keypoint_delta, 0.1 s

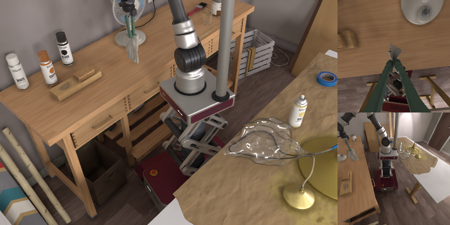R -247 1046 1742, 0 100 0, 62 0 78, 2. Camera 2111, -2 69 72, 100 3 0

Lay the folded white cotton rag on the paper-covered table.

R490499475504501504498501497
